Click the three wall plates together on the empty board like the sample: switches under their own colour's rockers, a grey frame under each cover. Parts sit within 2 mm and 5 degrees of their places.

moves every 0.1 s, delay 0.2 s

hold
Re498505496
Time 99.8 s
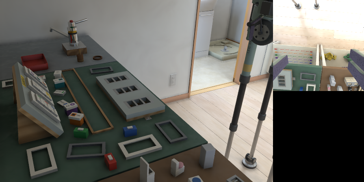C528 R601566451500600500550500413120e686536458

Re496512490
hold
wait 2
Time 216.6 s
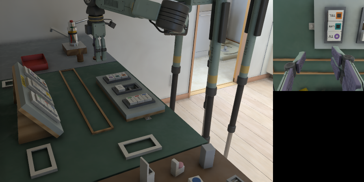C528 R454601528500600500542500409056e527548471

B510478499
B506486499
hold
hold
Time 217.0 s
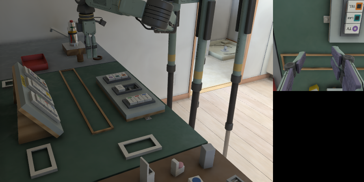C528 R444601537501600500542500409056e516548481

hold
hold
hold
hold
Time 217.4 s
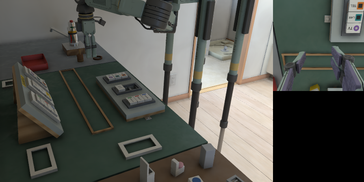C528 R444601537500600500542500409056e515548482

R499500499
R493500498500497500500
R486500495500492500500
R472500490500485500500
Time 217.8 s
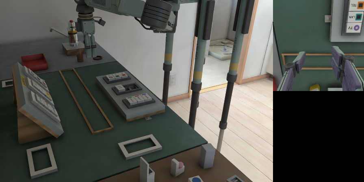C528 R443601537500600500543500410056e515548482

R459500485500478500500
R449501482500473500500e469493512
R442503479500469501500e464494515
R438507477499467501500e459500517
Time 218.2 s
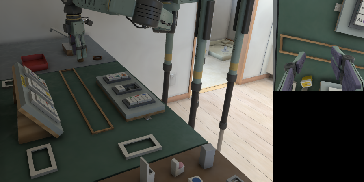C528 R429601532501600500565500424056e508547484

R438512477499467501500e458506518
R439518478499468501500e456511521
R439522478499468501500e456515524
R442524480499469502500e456518527
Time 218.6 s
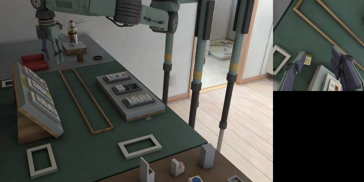C528 R402605522501600501593499464056e490547492

R445524480499471502500e457520531
R457522484499477501500e464519530
R468520489499483501500
R482514494499490502500
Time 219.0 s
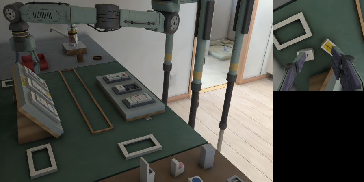C528 R378615513501600501600499507056e470555504

R492508497
R498503499499499501500
hold
hold
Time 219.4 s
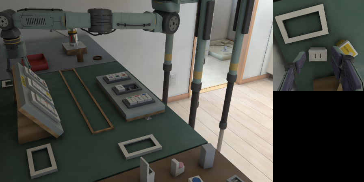C528 R372620511500600500598500520056e462560512

R500500499
hold
R499504500500499500500
R498507500
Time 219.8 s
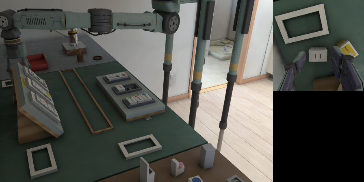C528 R371620511500600500598500520056e462560512

R499509500500499500500
R500509500500499500475
R500506500
R500502500
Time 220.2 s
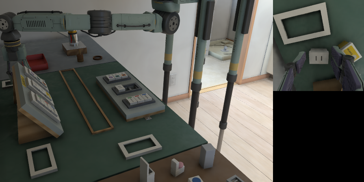C528 R371623511500600500598500522056e461562512

hold
hold
hold
hold
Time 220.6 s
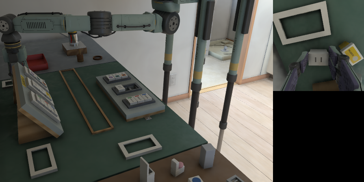C528 R371624511500600500598500522044e462563512

hold
hold
R500495500
R500489500
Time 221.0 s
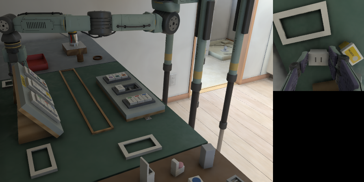C528 R371624511500600500598500522043e462562512

R502478504500502500500
R506469509500504500500e505481498
R516461511500507500500e515474490
R530458509500512499500e525472481
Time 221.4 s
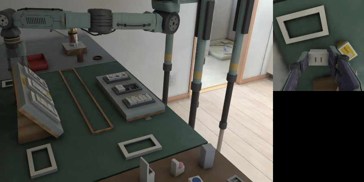C528 R372617512500600500598500520043e462560512

R547461500501517499500e542473468
R561468492501520499500e555477461
R568479488501521499500e562485461
R569489488501522499500e563491466
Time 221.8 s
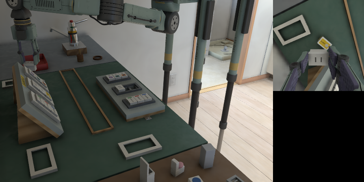C528 R387600514499600499600501500043e474548503

R570496488501522498500e564496471
R570499488501522498500e564498477
R568500487501522499500
R568500487501522499500
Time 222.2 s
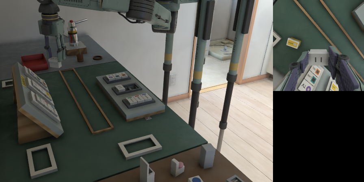C528 R417596509499600500595501468043e502543488

R568502488500522498500
R569505488500522498500e567514495
R569510487501522499500e570517501
R569515487501522499500e570523506
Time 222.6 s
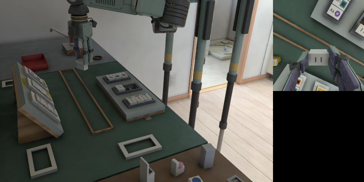C528 R447596504499600499579500439043e530546481

R567520488500522499500e568528511
R560521490500520499500e561530515
R549522492500516499500e550528516
R534519494500511499500e535512516
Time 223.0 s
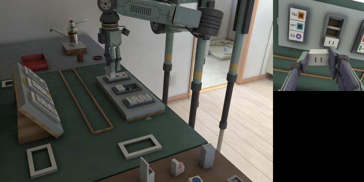C528 R476603498499600500555500416043e561555483

R519514496500506499500e522496513
R508508498e512491508
R502503499500501500500e503494503
hold
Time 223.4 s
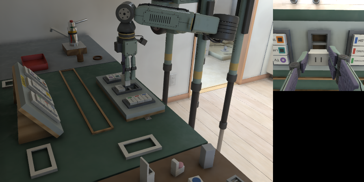C528 R489611496500600500543500410043e578562490

hold
R501500500500499500500
R501501501
R501503501
R500506500
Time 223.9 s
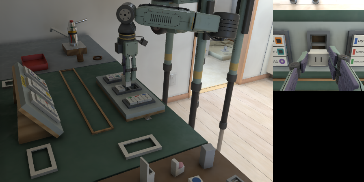C528 R489611496500600500543500409043e579560491

R500511499
R500515500
R500516500
R500517500
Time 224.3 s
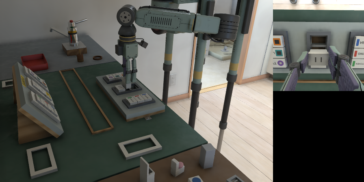C528 R489614496500600500543500410043e579562491

R500517500
R500515500
R500513500
R500515500
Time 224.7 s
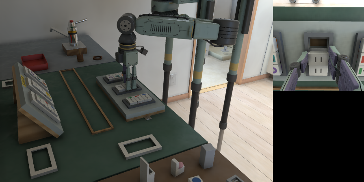C528 R489621496500600500543500410043e580566490

hold
hold
R500508500e499501500
R500502500501500499510e500497500
R500500500e500497500
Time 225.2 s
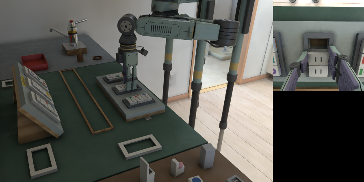C528 R490621496499600500543500410043e580566490

R500500500500500500500
hold
R500499500
R500498500
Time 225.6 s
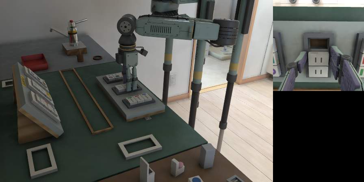C528 R489622496500600500543500410054e580566490

R500496500
R500493500
R499491500
R493489501500499500500
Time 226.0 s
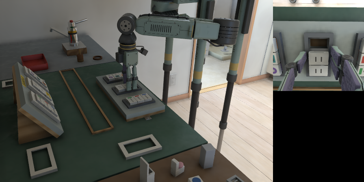C528 R490621496500600500543500410053e580565490

R485488503500498500500
R470490507500496500500
R456493509500494500500e453486480
R445497511500493500500e441486479
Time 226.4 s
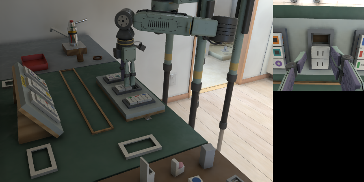C528 R486616497500600500544500410053e576562489

R438499512500492500503e432488482
R435500513500491500500e429491487
R435500514500491501500e431494493
R437500514500491501500e434496499
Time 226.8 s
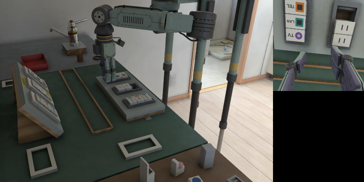C528 R464614501501600500553500415053e551557480

R435501513500491501500e434498504
R436503513500492501500e436501509
R435505513500491501500e438503513
R435509513499491501500e438506518
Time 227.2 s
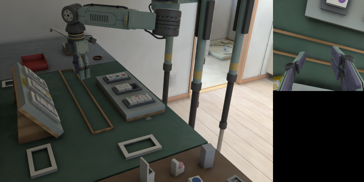C528 R435614507501600500564500424056e521554479

R436511512499491501500e441508522
R443511511500492502500e449508523
R451510509500494502500
R465508506499496501500
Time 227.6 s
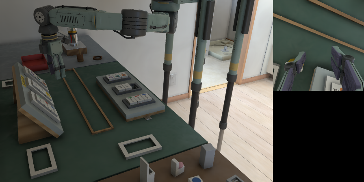C528 R407617513502600500574499433056e493557487

R480505503499497501500
R491502501
hold
R500501499
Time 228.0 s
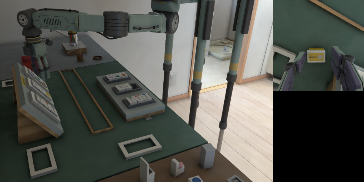C528 R391620517501600500579499438056e478560496

hold
R500501500
R500504501
R500507501
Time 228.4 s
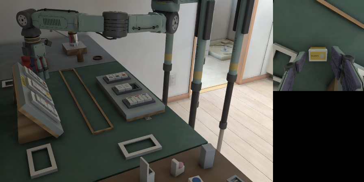C528 R390620517500600500579500439056e478560496

R500509501
R500508500500500500475
R500505500
R500503500
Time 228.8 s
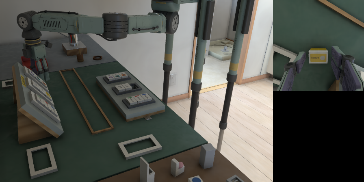C528 R390623517500600500579500439056e478561496

R500501500
hold
hold
hold
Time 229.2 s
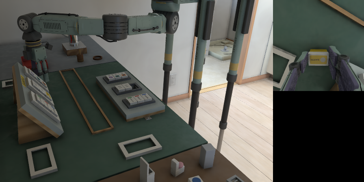C528 R390625517500600500579500439044e478562496

hold
R507495499
R516489498500502500500e515490491
R531478494500504500500e528485484
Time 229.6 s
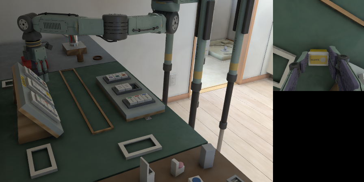C528 R390625517500600500579500439043e478562496

R544470492500505500500e540481480
R556467490501507499500e551480478
R563468490501508499500e556482480
R566475489500508499500e561487482
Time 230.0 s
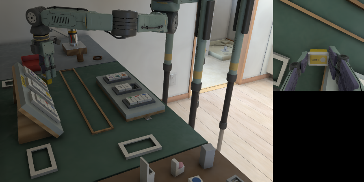C528 R402616515499600500576501435043e490556489

R566485489500508498500e561494486
R565494489501509498500e562499490
R566499489501509499500e566505493
R565500489501508499500e565508498
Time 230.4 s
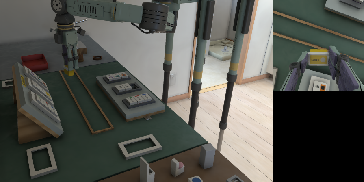C528 R430605510499600499567500426043e516550481

R567500489500508499500e568509504
R567501489500509499500e569510510
R565503490501509498500
R563507490501508498500
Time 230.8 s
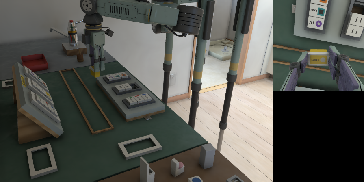C528 R460605505499600500557500418043e547553480

R559510490500507499500
R548511491500506499500e549518524
R534510494500505499500e535512520
R518508497
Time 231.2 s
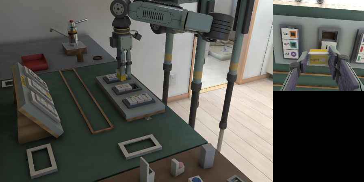C528 R487608501499600500547500412043e575562488

R508505498
hold
hold
hold
